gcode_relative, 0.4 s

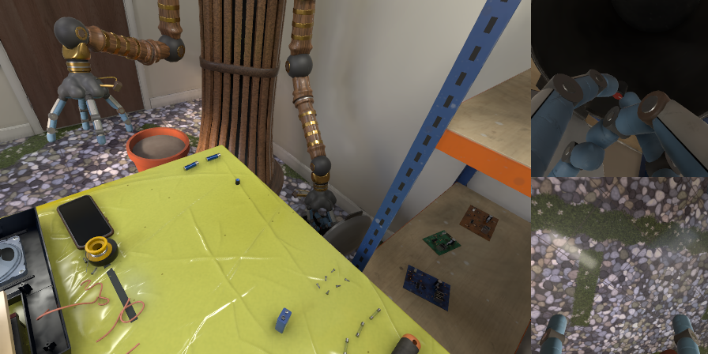R 527 -361 800, 29 10 -95, 70 -70 14, 195, tips 0 -110 179, 109 0 179, 0 109 179, -109 0 179. L 414 467 390, 29 19 -94, -78 -52 -35, 0, tips 0 -27 139, 14 -1 180, 0 -33 124, -13 1 179. Camera 1251 230 1331, -76 -2 -65, -11 99 10

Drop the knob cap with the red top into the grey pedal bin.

T2 G91 G1 X0.4 Y0.4 Z-1.7
T2 M100 (index) 7.6 -0.5 2.5
T2 M100 (ring) -8.2 0.4 2.8
